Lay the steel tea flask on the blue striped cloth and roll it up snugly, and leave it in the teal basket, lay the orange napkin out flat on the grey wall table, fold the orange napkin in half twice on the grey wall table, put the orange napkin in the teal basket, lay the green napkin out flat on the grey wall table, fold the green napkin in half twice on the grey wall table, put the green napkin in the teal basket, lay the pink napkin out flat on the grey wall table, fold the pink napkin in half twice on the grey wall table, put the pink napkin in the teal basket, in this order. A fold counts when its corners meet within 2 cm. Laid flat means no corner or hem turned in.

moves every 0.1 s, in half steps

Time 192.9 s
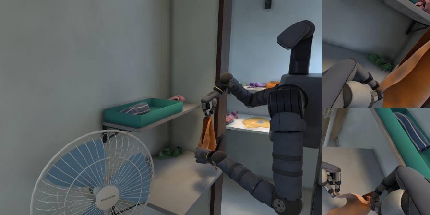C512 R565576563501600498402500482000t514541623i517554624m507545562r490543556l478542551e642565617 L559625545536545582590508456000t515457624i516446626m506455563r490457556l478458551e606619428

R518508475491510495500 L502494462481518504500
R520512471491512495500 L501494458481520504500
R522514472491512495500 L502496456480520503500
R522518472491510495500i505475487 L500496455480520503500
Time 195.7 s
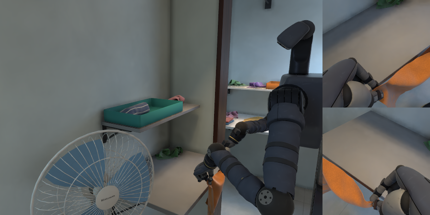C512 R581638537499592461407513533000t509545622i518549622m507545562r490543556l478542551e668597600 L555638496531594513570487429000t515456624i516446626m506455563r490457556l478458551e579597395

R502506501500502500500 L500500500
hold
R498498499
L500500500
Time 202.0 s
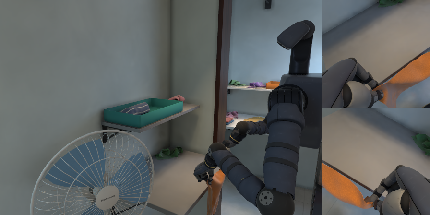C512 R582638539501596471413515548000t507548620i518546621m507545562r490543556l478542551e663602595 L554638496530595513572487432000t515456624i516446626m506455563r490457556l478458551e579597395

R504496506517520489500t511522489 L501500498497494503500
R505498504518520488500t508515493i501492496r500501500
R503498503516520487500 L500500500499496502500
R501498503513514490500t506490507i497515509m499498512r500497510l501497509 L501500498497496501500
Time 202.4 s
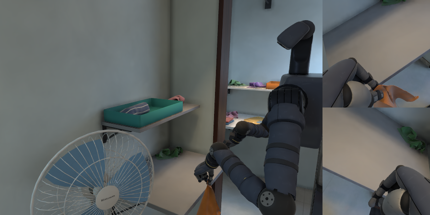C512 R583637540506598483423515563000t509554618i520538618m507546562r490543556l478542551e655606588 L554638495528595512574487434000t515456624i516446626m506455563r490457556l478458551e580598396

R499498502508506497500t506489506i497514508r500497510
R500500500503502499500t506493503i498509504
Rt508509497i501493496m500500502r500501500l500501500
Rt508508497m500500497r500500497l501500497
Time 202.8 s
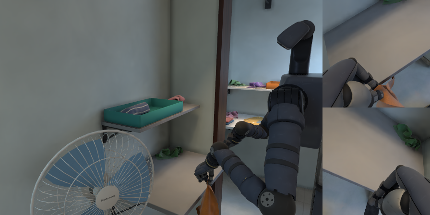C512 R583637540507599486426515565000t508551620i518541621m506544573r490540565l479539559e653607587 L554638495527595512575486435000t515456624i516446626m506455563r490457556l478458551e581599396

Rt507499501i500504502r500500497l501501497
Rt506496502i500508504m500500497r500500497l501500497
Rm500500497r500500497
Rt505496502m500500497r500501498l500501498
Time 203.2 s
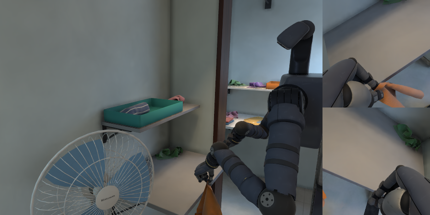C512 R583637540507599486426515565000t508551621i519543623m506545570r490540561l479539555e653607587 L554638495527595512575486435000t515456624i516446626m506455563r490457556l478458551e581599396

hold
Ri501505502
hold
Rt504497501l500500501
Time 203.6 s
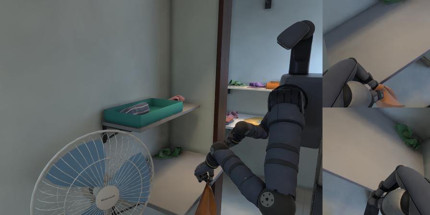C512 R583637540507599486426515565000t509550621i520543623m506545568r490541560l479540554e653607587 L554638495527595512575486435000t515456624i516446626m506455563r490457556l478458551e581599396

hold
Ri501505502
hold
Rt503496501
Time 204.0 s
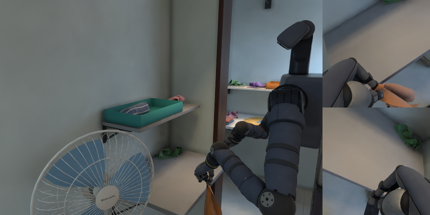C512 R583637540507599486426515565000t509550620i520544623m506544568r490541560l479540555e653607587 L554638495527595512575486435000t515456624i516446626m506455563r490457556l478458551e581599396

hold
Rt502496501i501505502
hold
hold
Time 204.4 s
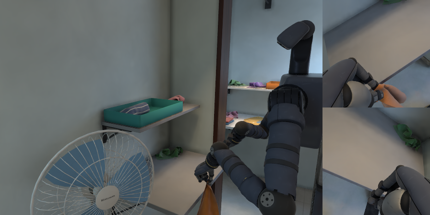C512 R583637540507599486426515565000t509549620i521545624m506544568r490541560l479540555e653607587 L554638495527595512575486435000t515456624i516446626m506455563r490457556l478458551e581599396

hold
hold
hold
hold
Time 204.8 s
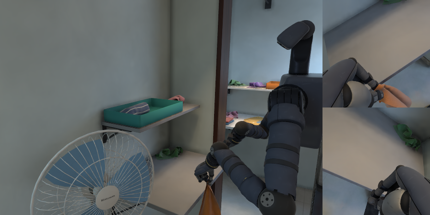C512 R583637540507599486426515565000t509549620i521546624m506544568r490541560l479540555e653607587 L554638495527595512575486435000t515456624i516446626m506455563r490457556l478458551e581599396

hold
hold
hold
hold
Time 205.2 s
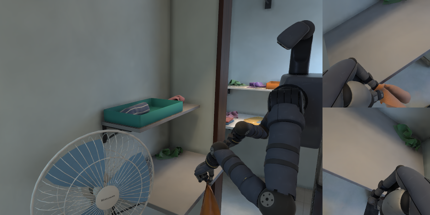C512 R583637540507599486426515565000t509549620i521546624m506544568r490541560l479540555e653607587 L554638495527595512575486435000t515456624i516446626m506455563r490457556l478458551e581599396

hold
hold
Ri501503501
hold
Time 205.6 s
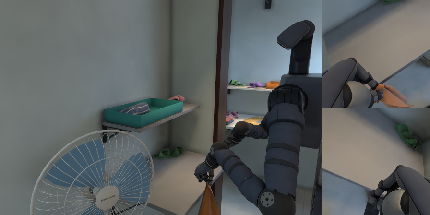C512 R583637540507599486426515565000t509549620i521546624m506544568r490541560l479540555e653607587 L554638495527595512575486435000t515456624i516446626m506455563r490457556l478458551e581599396

hold
hold
hold
hold
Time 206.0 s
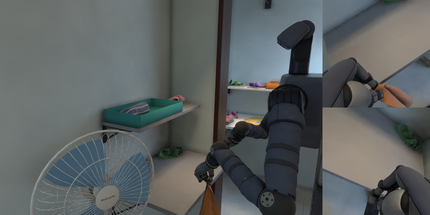C512 R583637540507599486426515565000t510548620i522547624m506544568r490541560l479540555e653607587 L554638495527595512575486435000t515456624i516446626m506455563r490457556l478458551e581599396

hold
hold
hold
hold
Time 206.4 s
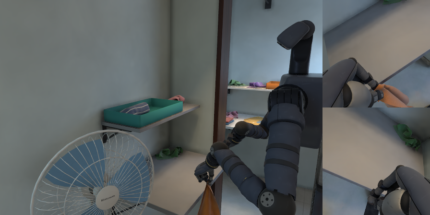C512 R583637540507599486426515565000t510548620i522547624m506544568r490541560l479540555e653607587 L554638495527595512575486435000t515456624i516446626m506455563r490457556l478458551e581599396

hold
hold
hold
hold
